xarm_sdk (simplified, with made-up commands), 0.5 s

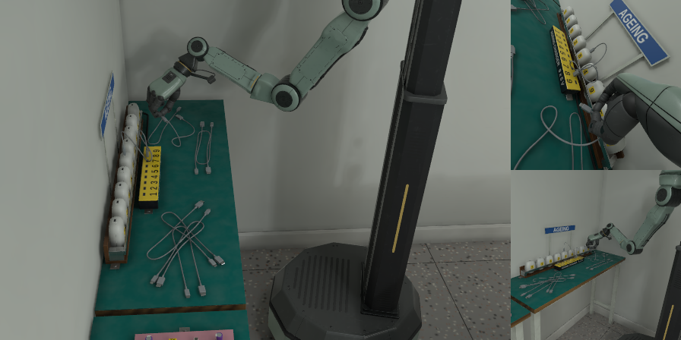R 713 -22 96, 30 1 -95, 49 85 17, 0, tips 22 47 129, 25 63 131, 8 54 76, -13 51 67. Base. Camera 143 1732 1114, 11 -82 -56, -99 -16 4
arm.set_servo_cartesian([713.4, -22.0, 95.8, 170.1, 14.5, 147.4])
arm.set_gripper_position(0)
arm.move_thumb(22.0, 46.9, 129.3)
arm.move_index(25.1, 62.9, 131.0)
arm.move_middle(8.4, 54.2, 75.5)
arm.move_ring(-13.4, 51.3, 67.5)
base.move(0.0, 0.0, 0.0)

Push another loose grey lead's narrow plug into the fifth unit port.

arm.set_servo_cartesian([749.7, -7.0, 128.6, 165.0, 40.9, 165.1])
arm.move_thumb(23.9, 56.3, 124.0)
arm.move_index(26.9, 54.6, 125.9)
arm.move_middle(8.4, 54.3, 75.4)
arm.move_ring(-13.4, 51.4, 67.9)
base.move(-0.1, 0.0, 0.0)
